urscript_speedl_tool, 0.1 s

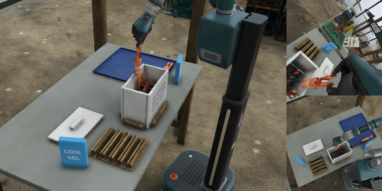R 11 651 1334, -25 96 10, -39 0 -92, 17, tips 15 25 124, 15 69 125, 7 45 63, -10 43 56, -22 42 51. Base. Camera 1063, 2 58 81, 100 -4 0

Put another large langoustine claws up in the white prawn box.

speedl(in_tool([-0.003, 0.003, 0.015, 0.06, 0.06, -0.02]), a=5)
rq_move(251)
set_thumb([0.000, 0.000, 0.000])
set_index([0.000, 0.000, 0.000])
set_middle([0.000, 0.000, 0.000])
set_ring([0.000, 0.000, 0.000])
set_little([0.000, 0.000, 0.000])
set_base([0.000, 0.000, 0.00])
